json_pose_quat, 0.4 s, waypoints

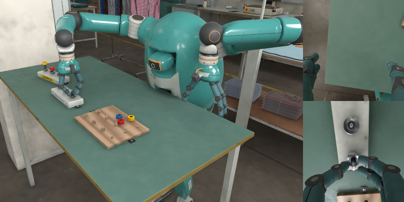R 507 -201 62, -3 1 -100, -99 14 3, 16, tips 0 -17 146, 12 17 147, -12 15 147. L 352 361 139, 0 0 -100, 0 -100 0, 126, tips 0 75 145, 12 -74 147, -12 -74 147. Camera 1068 763 531, -67 -60 -43, -67 74 2
{"right": {"position": [0.507, -0.201, 0.062], "rotation": [0.008, 0.657, -0.753, -0.011], "gripper": 0.016, "thumb": [0.000, -0.017, 0.146], "index": [0.012, 0.017, 0.147], "middle": [-0.012, 0.015, 0.147]}, "left": {"position": [0.352, 0.361, 0.139], "rotation": [0.000, -1.000, 0.000, 0.000], "gripper": 0.126, "thumb": [0.000, 0.075, 0.145], "index": [0.012, -0.074, 0.147], "middle": [-0.012, -0.074, 0.147]}}

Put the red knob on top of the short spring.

{"right": {"position": [0.507, -0.197, 0.068], "rotation": [0.008, 0.644, -0.765, -0.011], "gripper": 0.027, "thumb": [0.000, -0.024, 0.145], "index": [0.012, 0.023, 0.147], "middle": [-0.012, 0.023, 0.147]}}
